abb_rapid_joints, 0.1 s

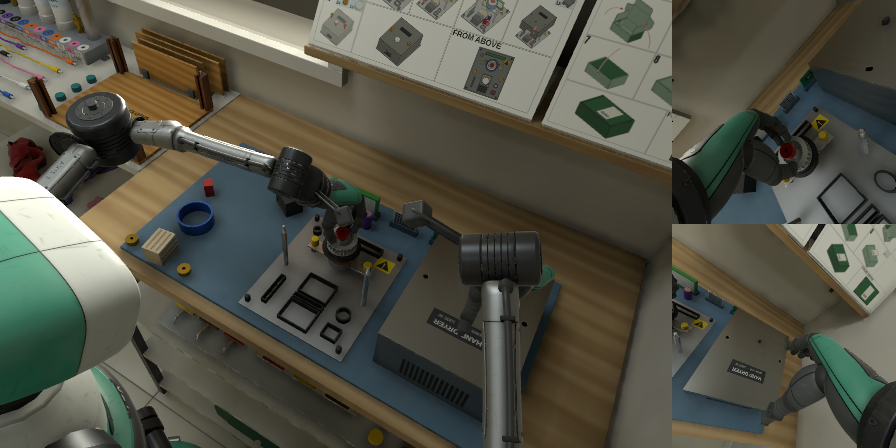R joints 128 54 -91 96 87 -77 33, 581 -207 259, 0 -1 -100, 98 19 0, 96, tips 15 -12 123, 21 106 124, 4 106 125, -13 107 122, -28 104 102. L joints 109 40 -91 103 62 -78 70, 587 96 107, -1 -1 -100, -100 -7 1, 33, tips 15 -23 124, 24 -70 126, 6 -71 125, -10 -40 66, -22 -39 59. Torso joints 186. Base. Camera 179 -357 811, 44 50 -75, 78 -62 4
T_ROB_R: MoveAbsJ [127.7,53.8,-91.3,96.2,87.4,-77.1,33.1], vmax, fine, tool0;
T_ROB_R: g_MoveTo 96.0;
T_ROB_R: Set_thumb [15.0,-12.1,123.1];
T_ROB_R: Set_index [21.1,105.7,124.2];
T_ROB_R: Set_middle [4.0,106.4,125.3];
T_ROB_R: Set_ring [-12.5,106.7,121.6];
T_ROB_R: Set_little [-28.1,104.4,102.2];
T_ROB_L: MoveAbsJ [108.6,39.6,-91.2,102.7,62.1,-77.8,70.4], vmax, fine, tool0;
T_ROB_L: g_MoveTo 32.7;
T_ROB_L: Set_thumb [15.5,-22.9,124.5];
T_ROB_L: Set_index [24.1,-70.4,125.7];
T_ROB_L: Set_middle [6.1,-70.9,124.9];
T_ROB_L: Set_ring [-9.8,-40.3,65.9];
T_ROB_L: Set_little [-21.5,-39.3,59.4];
Set_torso [186.0];
Set_base [0.0,0.0,0.0];

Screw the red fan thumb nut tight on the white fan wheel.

T_ROB_R: MoveAbsJ [127.5,53.9,-91.4,96.3,87.3,-76.9,33.1], vmax, fine, tool0;
T_ROB_R: Set_thumb [14.9,-12.0,123.1];
T_ROB_R: Set_index [21.1,105.6,124.3];
T_ROB_R: Set_ring [-12.6,106.7,121.6];
T_ROB_L: MoveAbsJ [109.1,29.9,-92.3,96.0,60.4,-95.5,96.0], vmax, fine, tool0;
T_ROB_L: g_MoveTo 32.8;
T_ROB_L: Set_thumb [15.6,-22.8,124.5];
T_ROB_L: Set_index [24.1,-70.3,125.7];
T_ROB_L: Set_middle [6.1,-71.0,124.9];
T_ROB_L: Set_ring [-9.9,-40.3,65.3];
T_ROB_L: Set_little [-21.2,-39.3,58.7];
Set_torso [187.2];
